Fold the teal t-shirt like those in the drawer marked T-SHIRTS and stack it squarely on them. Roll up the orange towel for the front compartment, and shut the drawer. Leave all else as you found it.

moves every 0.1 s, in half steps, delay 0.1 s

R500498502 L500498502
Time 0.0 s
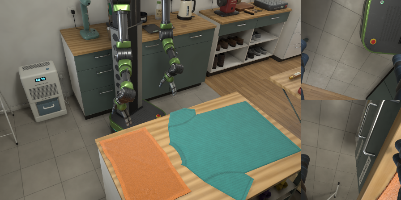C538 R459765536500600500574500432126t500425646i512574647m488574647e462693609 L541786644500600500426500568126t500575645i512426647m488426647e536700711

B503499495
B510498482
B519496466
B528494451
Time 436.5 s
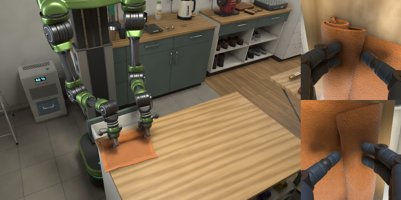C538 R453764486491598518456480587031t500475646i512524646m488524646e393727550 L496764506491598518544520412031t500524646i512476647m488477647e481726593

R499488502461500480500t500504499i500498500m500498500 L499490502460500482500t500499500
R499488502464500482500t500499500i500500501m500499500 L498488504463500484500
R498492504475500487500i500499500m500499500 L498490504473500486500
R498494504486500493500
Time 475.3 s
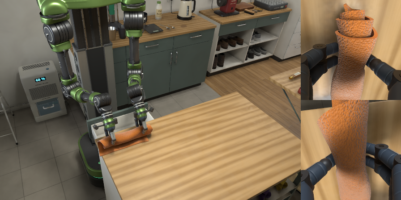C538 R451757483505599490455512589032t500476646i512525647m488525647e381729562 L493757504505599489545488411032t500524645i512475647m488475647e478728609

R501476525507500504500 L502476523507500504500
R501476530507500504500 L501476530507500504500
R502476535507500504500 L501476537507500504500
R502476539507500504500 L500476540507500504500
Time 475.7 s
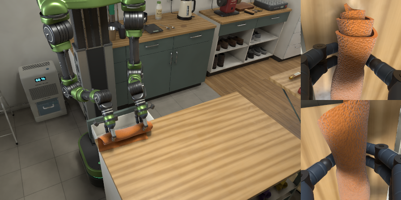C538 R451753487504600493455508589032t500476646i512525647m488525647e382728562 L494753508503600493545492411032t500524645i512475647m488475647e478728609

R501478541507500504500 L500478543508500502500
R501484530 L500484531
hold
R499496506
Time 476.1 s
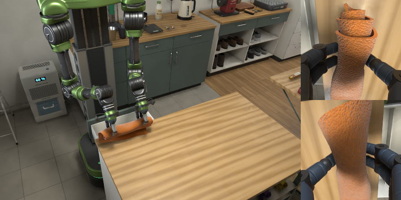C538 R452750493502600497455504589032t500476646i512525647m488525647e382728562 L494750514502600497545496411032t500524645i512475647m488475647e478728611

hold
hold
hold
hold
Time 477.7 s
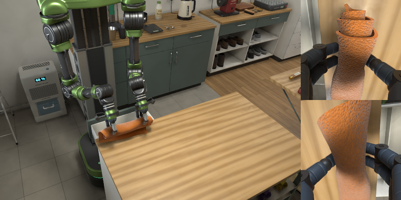C538 R452750493501600497455503589032t500476646i512525647m488525647e382728562 L494750514502600497545497411032t500524645i512475647m488475647e478728611

hold
hold
hold
hold
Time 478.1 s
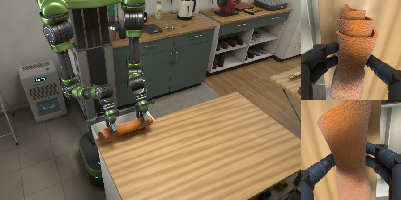C538 R452750493501600497455503589032t500476646i512525647m488525647e382728562 L494750515502600497545497411032t500524645i512475647m488475647e478728611

hold
R498496530502500501500 L500496531501500503500
R499494560504500502500 L500494561503500504500
R498494582505500503500 L498494582505500503500
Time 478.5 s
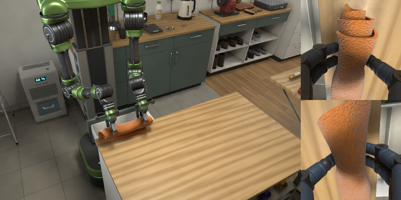C538 R452750494501600498455503589032t500476646i512525647m488525647e382728562 L494750515501600497545497411032t500524645i512475647m488475647e478729612

R496494586507500504500 L496494586507500504500
R495496580507500504500 L495498580507500504500
R491498574509500505500 L493500575507500504500
R488504568507500504500 L489504569507500504500
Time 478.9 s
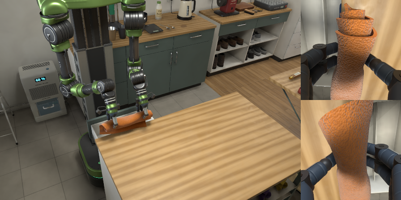C538 R452749508500600501455499589032t500476646i512525647m488525647e378729565 L494749529499600500545501411032t500524645i512475647m488475647e477728622

R486508567505500503500 L486508567
R483516568505500503500 L483516568505500503500
R481524567 L481524567506500501500
R482534562505500503500 L482532562
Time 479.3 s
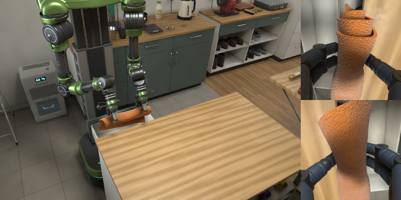C538 R450750519498600504455495589032t500476646i512525647m488525647e372728568 L492750540498600504545504411032t500524645i512475647m488475647e476727633

R482538556 L483538554504500502500
R485542546505500503500 L485542546504500502500
R487542538 L487544538505500503500
R489544530505500503500 L489544530
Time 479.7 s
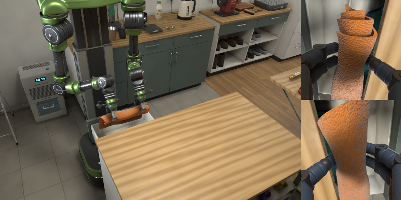C538 R447756529496600506455493589032t500476646i512525647m488525647e365727570 L489756550497600506545507411032t500524645i512475647m488475647e475724644

R490544524 L490546524504500502500
R491546518504500500500 L493546519504500502500
R492550516504500500500 L492550516
R493552514 L493552514504500502500
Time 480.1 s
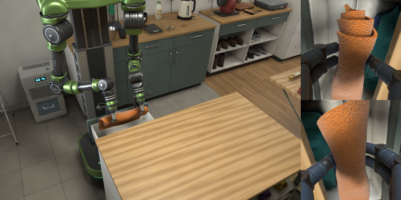C538 R445764533495599509455490589032t500476646i512525647m488525647e360726570 L487764554496600509545510411032t500524645i512475647m488475647e475722650

R493554514504500502500 L494554512
R495556511 L495556511504500502500
R495560509504500502500 L497560510
R496564507504500502500 L496564507504500502500
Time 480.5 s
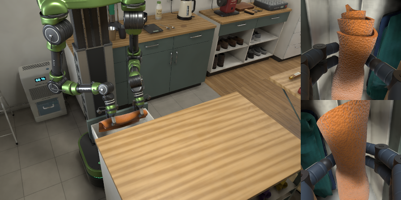C538 R444773535494599511455488589032t500476646i512525647m488525647e358726571 L486773556495599510545512411032t500524645i512475647m488475647e475721652

R497562505 L497562505
R498544504 L498544504
hold
hold
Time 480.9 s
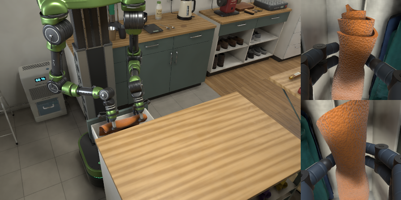C538 R444783536493599512455486588032t500476646i512525647m488525647e357726571 L486783557494599512545514412032t500524645i512475647m488475647e475721652

hold
hold
hold
hold
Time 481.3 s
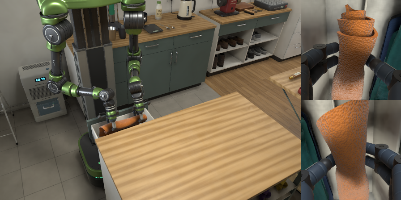C538 R444784536494599512455486588032t500476646i512525647m488525647e357726571 L486784557494599512545514412032t500524645i512475647m488475647e475721652

hold
hold
hold
hold
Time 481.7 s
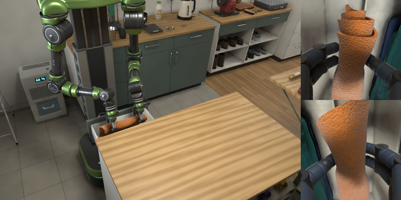C538 R444784536494599512455486588032t500476646i512525647m488525647e357726571 L486784557494599512545514412032t500524645i512475647m488475647e475721652

hold
hold
hold
hold
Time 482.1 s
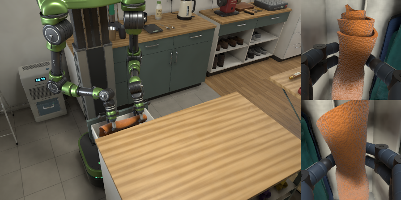C538 R444784536494599512455486588032t500476646i512525647m488525647e357726571 L486784557494599512545514412032t500524645i512475647m488475647e475721652

hold
hold
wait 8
R502516496498500499500 L502516496498500499500
R503532495496500498500 L505532494496500498500
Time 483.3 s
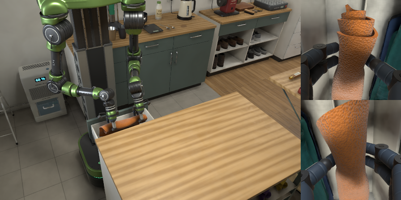C538 R444784536494599512455486588032t500476646i512525647m488525647e357726571 L486784557494599512545513412032t500524645i512475647m488475647e475721652

R505544494495500497500 L506542492495500497500
R505544494493500496500 L505544494493500496500
R505540496493500496500 L502540496491500495500
R501536498493500496500 L500536500
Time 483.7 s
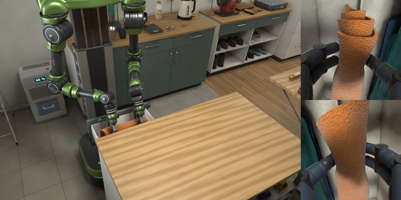C538 R445791535495599509455489589032t500476646i512525647m488525647e358726571 L487791556495599509545510411032t500524645i512475647m488475647e475721651

R499532502 L499532502495500497500
R498530504 L498530504
R496526507 L499526506
R495522509 L496522507
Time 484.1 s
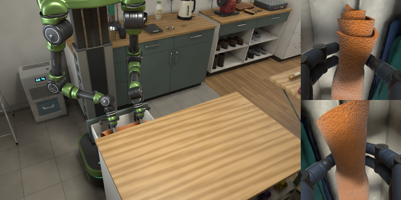C538 R445796535496600507455492589032t500476646i512525647m488525647e357726571 L487796556497600506545507411032t500524645i512475647m488475647e475721652

R492516512502500501500 L495516511502500501500
R493512514504500502500 L493512514504500502500
R490510520507500504500 L490510520507500504500
R488508523507500504500 L488510523509500505500
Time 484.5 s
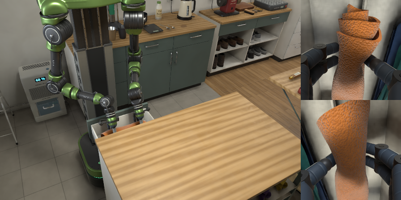C538 R444799537496600508455491589032t500476646i512525647m488525647e357725570 L486799558496600508545508411032t500524645i512475647m488475647e476721653

R487508525509500505500 L486508527509500505500
R487506525509500505500 L486506527509500505500
R488506523509500505500 L487506525507500504500
R489506521509500505500 L490508520507500504500
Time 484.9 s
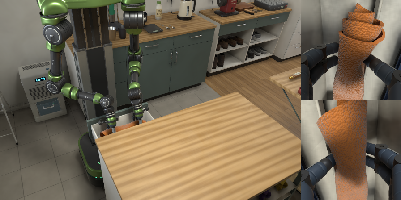C538 R442800541493599513455485588032t500476646i512525647m488525647e356725570 L484801562494599512545514412032t500524645i512475647m488475647e476720654

R492508516509500505500 L492510516509500505500
R494510512510500503500 L494510512511500505500
R495510509512500504500 L495510509511500505500
R496510507511500505500 L496510507511500505500
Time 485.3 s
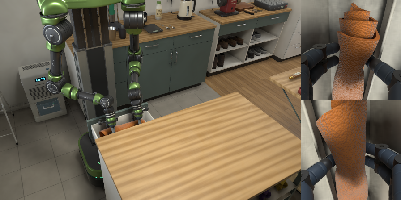C538 R440802544491598518456480587032t500476646i512525647m488525647e356725570 L483802565491598518544520412032t500524645i512475647m488475647e476720654

R497512505511500505500 L497512505511500505500
R498512504511500505500 L498512504511500505500
hold
hold
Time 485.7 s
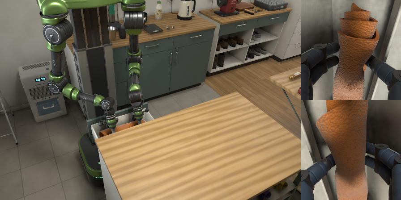C538 R440804545488596524456473586032t500476646i512525647m488525647e358726570 L482804566488596523544526414032t500524645i512475647m488475647e475721651

hold
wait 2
R500504500 L501504498t500501500
R501510498t500498500i500501500m500501500 L502508496t500502500i500499500m500499500
R502510496t500493500i500506500m500505500 L502510496502500501500t500508500i500495500m500495500
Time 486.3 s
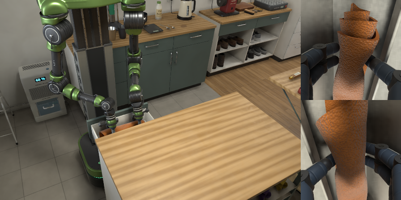C538 R440804545487596525457472586032t500476646i512525647m488525647e359726570 L482805566488596524543527414032t500524645i512475647m488475647e475722650

R502508496502500501500t500496500i500503500m500503500 L502508496t500505500i500497500m500497500
R502504496t500492500i500507500m500506500 L502504496t500507500i500494500m500494500
R502502496t500497500i500503500m500503500 Li500497500m500497500
R502494496t500495500i500505500m500505500 L501496498t500507501i500495500m500495500
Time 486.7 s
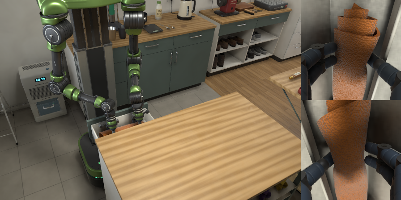C538 R440806544487596526457471585042t500470646i512529647m488529647e360726570 L482806565487596525543528414041t500529645i512471647m488471647e475722648

R501488498498500499500 L502488496498500499500t500507501i500497500
R501480498496500498500t500495500i500504500m500504500 L502482496496500498500t500510501i500496500m500496500
R499478497i500503500m500504500 L503476495t500509500
R500478496496500498500t500495500i500505500m500505500 L502478496t500512500i500495500m500495500
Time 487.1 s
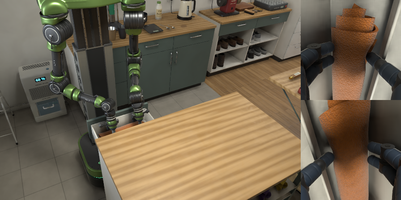C538 R440804544487596525457472586052t500465646i512534647m488534647e360726570 L483805565488596524543527414050t500533646i512467647m488466647e475722649

R502484496t500497500 L501482494498500499500i500497500m500497500
R503486495t500495500i500506500m500506500 L501486494t500513499i500494500m500494500
R503490495i500504500m500504500 L504490493
R504490493t500494500i500506500m500506500 L505490491t500514499i500493500m500493500
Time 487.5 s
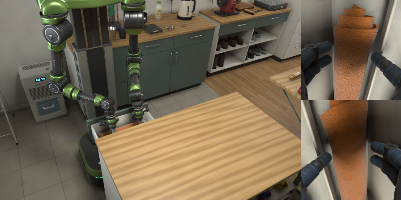C538 R441801543488596523456474586061t500460646i512538647m488539647e359726571 L483802564488597523544526414062t500541645i512462647m488462647e475722650

R504490493t500496500i500504500m500504500 L505490489i500496500m500496500
R505488491t500494500i500506500m500506500 L505488491t500502500i500494500m500494500
R504486493 L504486493t500497501
R504480493498500499500 L503480495496500498500t500495501
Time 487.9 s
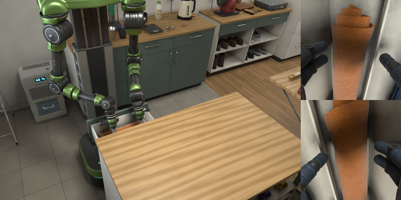C538 R441800542488596523456474586072t500455646i512544647m488544647e360726571 L484800563488597523544526414080t500554645i512456647m488456647e475722649

R504472493495500497500i500502500 L503472495495500497500
R504460493493500496500 L504460493493500496500i500499500
R505450491493500496500 L505450491493500496500
R505440491493500496500 L505440491493500496500
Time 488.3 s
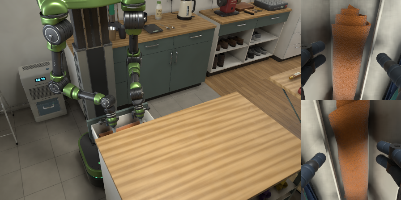C538 R442795540489597521456476587078t500452646i512547647m488547647e359726571 L484796561489597521544523413079t500549646i512453647m488453647e474722650

R505432491493500496500 L505432491493500496500
R505424491493500496500 L505424491493500496500
R505424491493500496500 L504424493493500496500
R501444494 L503444495
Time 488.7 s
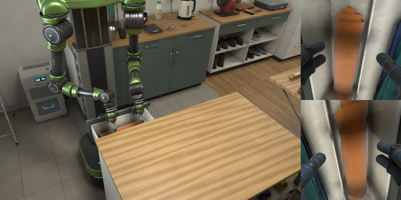C538 R443785539492598517456481588078t500452646i512547647m488547647e358726571 L485785560491598516544519412079t500549646i512453647m488453647e474721652

hold
R500490500 L501488498
R500498500
hold
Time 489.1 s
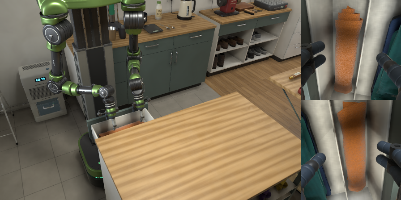C538 R443778538493599515455483588078t500452646i512547647m488547647e358726571 L486778559492599514545516412079t500549646i512453647m488453647e474721652

hold
R497486501491500495500t500501500i500499500m500499500 L498486504495500497500t500502500i500497500m500497500
R494470504480500490500t500505500i500496500m500497500 L499472506489500495500t500504500i500495500m500495500
R491460504473500486500i500495500m500496500 L500460509484500492500t500505500i500495500m500495500
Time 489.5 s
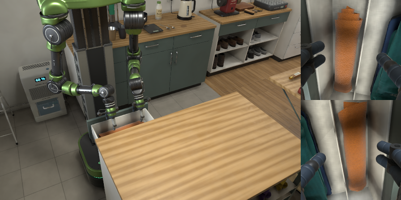C538 R443777538494599513455485588078t500452646i512547647m488547647e357726571 L486777559493599513545515412081t500550646i512452647m488452647e474721652

R490456506472500485500t500504500i500495500m500496500 L499458511484500492500i500496500m500496500
R490456506472500485500t500504500i500495500m500496500 L500456509484500492500t500504500i500496500m500495500
R490456506472500485500t500505500i500495500m500496500 L500456509484500492500t500504500i500495500m500495500
R491456504472500485500t500505500i500495500m500495500 L500456509482500491500t500505500i500495500m500495500
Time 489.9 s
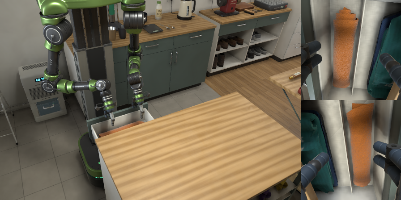C538 R442769538502600497455504589067t500458646i512541647m488542647e349723569 L486770560498600504545504411091t500555646i512446647m488446647e476718659

R491460504472500485500t500504500i500496500m500495500 L500458509484500492500
R494472504480500490500m500498500 L501470507489500495500
R496484503489500495500t500507499i500495499m500495499
R500494500t500501500i500499500m500498500
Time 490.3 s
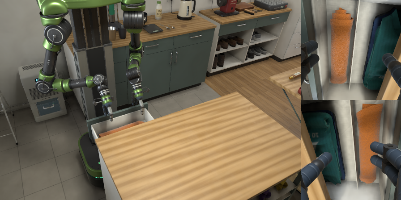C538 R441763539509598482456520587058t500462646i512537647m488538647e342721565 L486764561502600496545495411099t500559646i512443647m488442647e479714665

Rt500499500m500499500
hold
hold
B496500500
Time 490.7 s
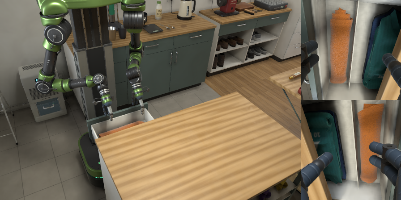C538 R441763538509598482456521587056t500463646i512536647m488536647e342721564 L486763561502600495545495411099t500559646i512442647m488442647e479714665

B486500500
B472500500
B458500500
B447501500
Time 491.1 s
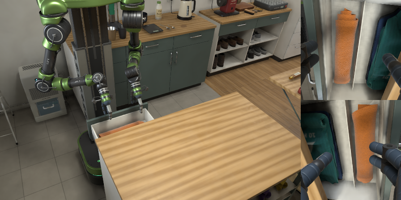C538 R438763544509598482456520588056t500462646i512536647m488536647e340721569 L483764567502600496545496411099t500559646i512442647m488442647e476714671

B441501500
B441501500
B444500500
L501502494 B451500500
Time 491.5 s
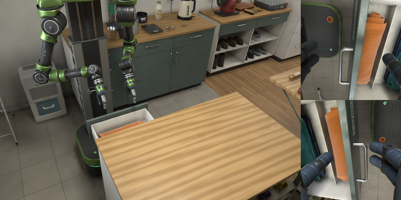C538 R426763569509598481456521587056t500462646i512536647m488536647e329721590 L471763591502600495545495411099t500559646i512442647m488442647e466714692

B462500500
B476500500
B490500500
hold
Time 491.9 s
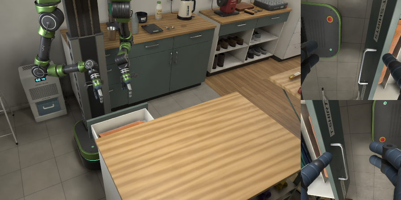C538 R419763582510598481456521587056t500462646i512536647m488536647e321721606 L464763604502600495545494411099t500559646i512442647m488442647e458714707

hold
hold
hold
hold
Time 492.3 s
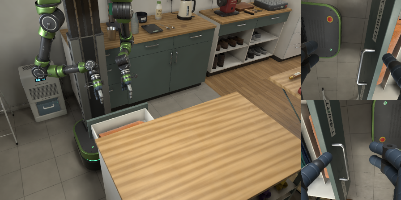C538 R420763580509598482456520587056t500462646i512536647m488536647e321721606 L465764603502600496545495411099t500559646i512442647m488442647e458714707

hold
hold
hold
R500512496495500497500
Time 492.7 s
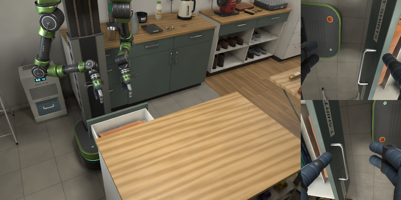C538 R420763581509598482456521587056t500462646i512536647m488536647e321721606 L465763603502600495545495411099t500559646i512442647m488442647e458714708

R498524495488500494500t500507499i500495499m500495499
R499534493482500491500t500503500i500497500m500497500
R499538493480500490500t500505500i500495500m500495500
R500540491480500490500t500504500i500496500m500495500
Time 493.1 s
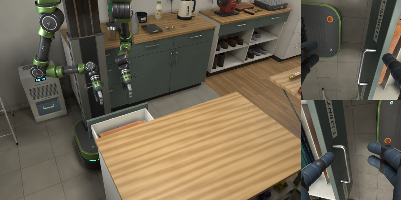C538 R420767580513596475457528586050t500466645i512533646m488533646e319720605 L465763603502600495545495411099t500559646i512442647m488442647e458714707

R499542488482500491500t500505500i500495500m500495500
R501542489482500491500t500505500i500495500m500495500
R501542489482500491500t500505500i500495500m500495500
R501544489480500490500t500505500i500495500m500495500
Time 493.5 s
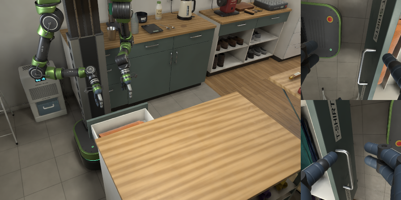C538 R420774578517592465459539582039t500472645i512528646m488528646e318719602 L465763603502600495545495411099t500559646i512442647m488442647e458714707

R502548487479500489500t500505500i500495500m500495500
R502552487479500489500t500505500i500495500m500495500
R503554486479498489500t500505500i500495500m500495500
R503554486479498489500t500505500i500496500m500495500
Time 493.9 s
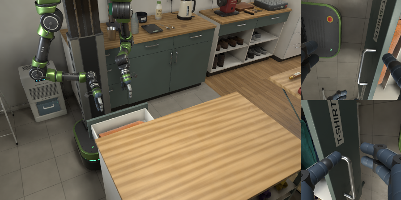C538 R420782575523586454461551577027t500478645i512522646m488522646e319720599 L465763603502600495545495411099t500559646i512442647m488442647e458714707

R503554486479500489500t500505500i500496500m500495500
R504548484479500489500t500505500i500496500m500495500
R506542485479500489500t500505500i500496500m500495500
R506534483484500492500t500504500i500495500m500495500
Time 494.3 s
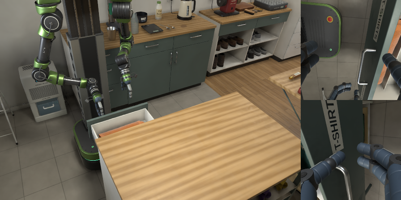C538 R421790572528578444465563570016t500484645i512517646m488516647e323721598 L465763603502600495545495411099t500559646i512442647m488442647e458714707

R508528484488500494500t500505500i500495500m500495500
R507524481491500495500t500503500i500495500m500496500
R508520480493500496500t500505500i500495500m500495500
R511516479493500496500t500505500i500495500m500495500
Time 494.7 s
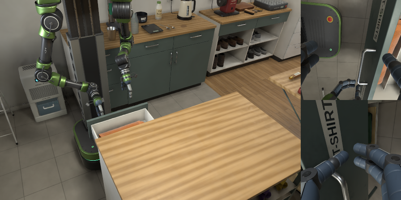C538 R422795569531572438467569565006t500488645i512512646m488511647e326723599 L465763603502600495545495411099t500559646i512442647m488442647e458714707

R511512479493500496500i500495500m500495500
R507508486t500504500i500495500m500495500
Rt500503499i500498499m500497499
Rt500512494i500491496m500491496
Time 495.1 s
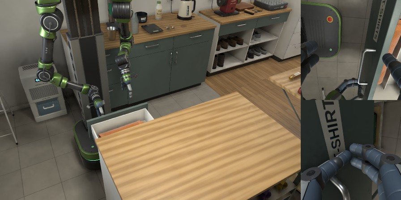C538 R424797566532570436468572562000t500494645i512506647m488506647e329724602 L465763603502600495545495411099t500559646i512442647m488442647e458714707

Rt500521487i500484491m500483491
Rt500523485i500481490m500481489
Rt500515491i500488494m500487493
Rt500508497i500493498m500492497
Rt500501500i500499500m500498500
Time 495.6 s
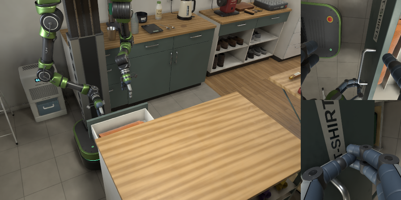C538 R424797566532570436469572562000t500499642i512503645m488502645e329724602 L465763603502600495545495411099t500559646i512442647m488442647e458714707

R501500498t500497502i500502501m500502501
hold
Rt500498500
Rt500499500
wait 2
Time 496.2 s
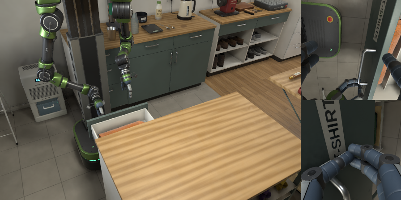C538 R424797566532570436468572562000t500496644i512505646m488504646e329724602 L465763603502600495545495411099t500559646i512442647m488442647e458714707

R503498495
R506498488
R509498482
R511500479
R511500474
